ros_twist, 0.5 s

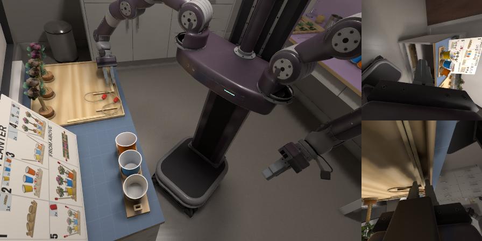R 237 -507 30, 31 58 -75, -88 48 1, 19. L 246 326 181, 64 -31 -70, 45 -59 67, 0. Base. Camera 729 242 762, -58 -34 -75, -64 76 15

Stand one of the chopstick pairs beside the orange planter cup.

right_twist: {linear: {x: 0.000, y: -0.001, z: 0.014}, angular: {x: 0.00, y: 0.00, z: 0.00}}
right_gripper: {position: 0.000}
left_twist: {linear: {x: 0.000, y: 0.000, z: 0.000}, angular: {x: 0.00, y: 0.00, z: 0.00}}
left_gripper: {position: 0.000}
cmd_vel: {linear: {x: 0.000, y: 0.000}, angular: {z: 0.000}}
